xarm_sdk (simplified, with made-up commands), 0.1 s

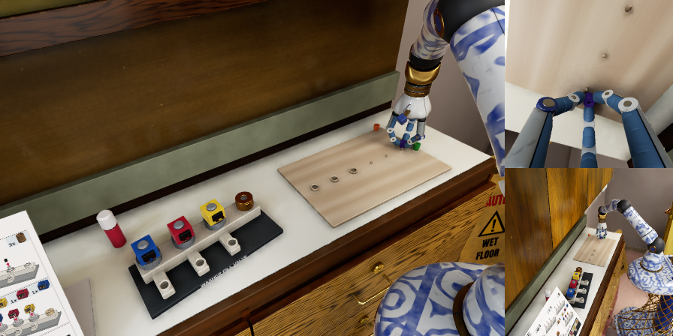R 352 -470 33, 0 0 -100, 87 -50 0, 15, tips 0 -15 147, 13 8 147, -14 8 147. Base. Camera 198 358 562, 53 -58 -62, -78 -61 -9
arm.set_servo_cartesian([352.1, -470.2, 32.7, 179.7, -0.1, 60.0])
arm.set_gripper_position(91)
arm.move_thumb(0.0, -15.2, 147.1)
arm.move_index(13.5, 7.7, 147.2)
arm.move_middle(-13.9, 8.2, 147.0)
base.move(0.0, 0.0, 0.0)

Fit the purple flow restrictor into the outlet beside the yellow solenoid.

arm.set_servo_cartesian([352.1, -470.3, 33.5, 179.8, 0.0, 60.0])
arm.set_gripper_position(2)
arm.move_thumb(0.0, -12.2, 145.1)
arm.move_index(9.5, 5.7, 145.2)
arm.move_middle(-10.9, 6.2, 145.0)
base.move(-0.1, 0.1, 0.0)
